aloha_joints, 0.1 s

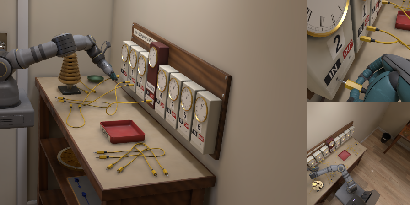R joints 21 66 76 89 75 -87 -4, 599 136 93, 64 21 -74, 1 -96 -27, 2, tips 15 27 90, 16 45 91, 5 38 52. Torso joints 534. Base. Camera -142 -1950 760, 39 86 -33, 92 -38 9
[0.372, 1.151, 1.329, 1.551, 1.301, -1.527, -0.077, 0.02, 0.015, 0.027, 0.090, 0.016, 0.045, 0.091, 0.005, 0.038, 0.052, 0.534, 0.000, 0.000, 0.000]

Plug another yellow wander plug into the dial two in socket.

[0.359, 1.158, 1.322, 1.523, 1.297, -1.521, -0.089, 0.00, 0.017, 0.036, 0.086, 0.018, 0.036, 0.086, 0.005, 0.038, 0.052, 0.534, 0.000, 0.000, 0.000]
